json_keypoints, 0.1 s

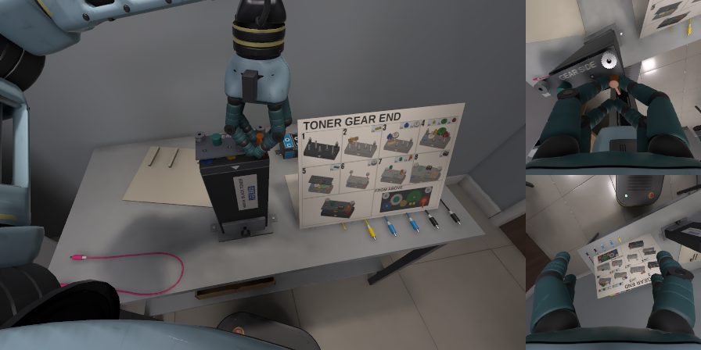R 362 -250 495, 0 0 -100, 0 100 0, 112, tips 19 -66 131, 19 66 131, -19 66 131, -19 -66 131. L 377 93 339, -14 0 -99, 3 -100 0, 7, tips 18 12 130, 19 -11 131, -19 -4 131, -19 7 131. Base. Camera 125 18 595, 59 15 -79, 25 -97 0
{"right": {"points": [362.2, -250.3, 615.5, 362.2, -316.1, 495.4, 362.2, -184.4, 495.5], "thumb": [18.6, -65.9, 131.2], "index": [18.6, 65.7, 131.2], "middle": [-18.6, 65.7, 131.2], "ring": [-18.6, -65.7, 131.2]}, "left": {"points": [393.6, 93.6, 457.4, 377.3, 79.7, 338.5, 376.5, 107.0, 338.6], "thumb": [18.4, 12.4, 130.3], "index": [18.6, -11.1, 130.9], "middle": [-18.6, -4.4, 130.8], "ring": [-18.6, 7.1, 130.8]}, "base": [0.0, 0.0, 0.000]}

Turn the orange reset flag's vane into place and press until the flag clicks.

{"right": {"points": [362.1, -250.3, 615.5, 362.1, -316.1, 495.4, 362.2, -184.4, 495.5]}, "left": {"points": [394.1, 93.6, 457.5, 376.4, 85.5, 338.7, 378.3, 105.4, 338.7], "thumb": [18.4, 6.4, 127.9], "index": [18.6, -0.8, 126.8], "middle": [-18.6, 6.5, 125.6], "ring": [-18.6, -3.6, 125.9]}, "base": [0.2, 0.0, 0.000]}
